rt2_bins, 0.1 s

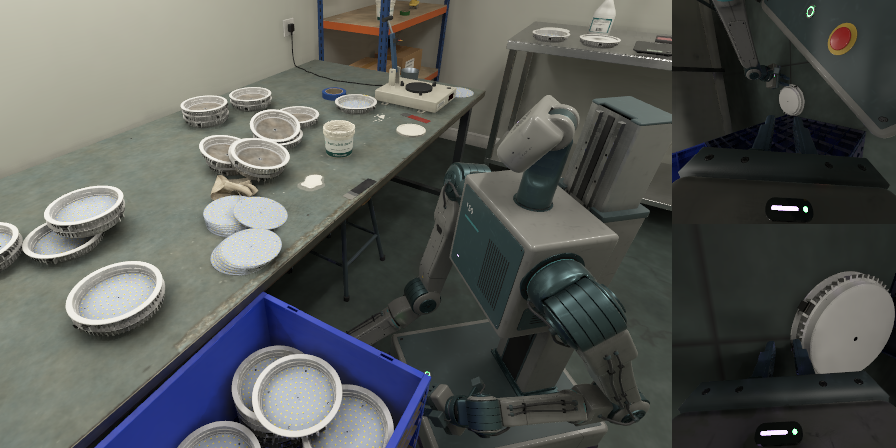R 491 -155 23, 17 22 -96, 57 77 28, 25. L 287 120 390, 41 -58 -71, -41 58 -71, 26. Camera 607 657 1412, -15 -79 -59, -98 19 -1

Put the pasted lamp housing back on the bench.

0 128 128 130 134 123 129 195 128 128 128 128 128 128 194
